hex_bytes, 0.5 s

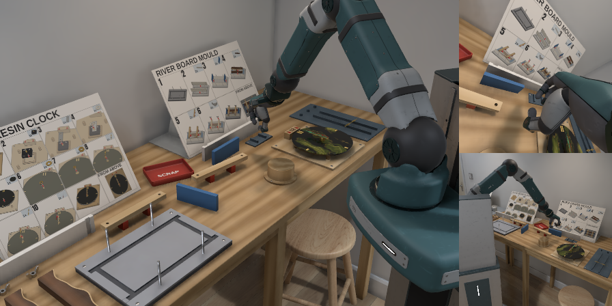R 86 714 1472, -3 100 5, -39 -6 92, 14, tips 17 26 106, 18 67 108, 6 44 75. Base. Camera 1682, 0 48 88, 100 0 0

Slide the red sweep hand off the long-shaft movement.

20485E83B8147E5A5ED9C800800800800800800800800800800800800
